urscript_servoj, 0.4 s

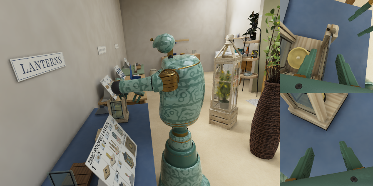R joints 45 74 -67 108 -98 39 -45, 446 -292 108, 37 53 -76, 82 -57 1, 52. L joints 90 3 -97 76 -108 58 -18, 503 -139 203, 14 -51 -85, -97 -25 0, 40. Torso joints 376. Base. Camera -32 1075 689, 28 -90 -33, -96 -26 -10
servoj([0.7803, 1.2843, -1.1684, 1.8806, -1.7069, 0.6730, -0.7929]) # right
rq_move(134) # right
servoj([1.5718, 0.0580, -1.6964, 1.3276, -1.8789, 1.0141, -0.3149]) # left
rq_move(163) # left
set_torso([0.376])
set_base([0.000, 0.000, 0.0000])

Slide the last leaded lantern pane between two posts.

servoj([0.7810, 1.2837, -1.1686, 1.8812, -1.7097, 0.6737, -0.7904]) # right
servoj([1.6860, 0.1515, -1.6556, 1.4571, -1.8538, 1.0969, -0.2671]) # left
set_base([0.000, 0.000, 0.0002])
